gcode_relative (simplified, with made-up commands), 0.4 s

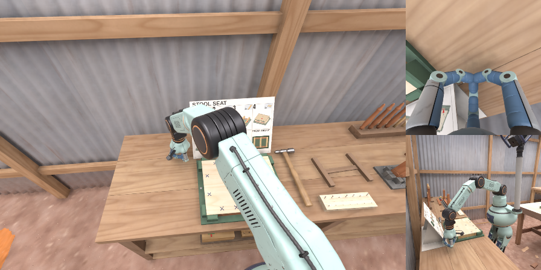R 576 266 809, 0 0 -100, 87 50 0, 0, tips 0 -6 133, 6 4 133, -6 4 133. Base. Head -5 48. Camera 48 203 1564, 67 -6 -74, -9 -100 0

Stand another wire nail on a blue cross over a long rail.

G91 G1 X-1.1 Y-2.0 Z63.9
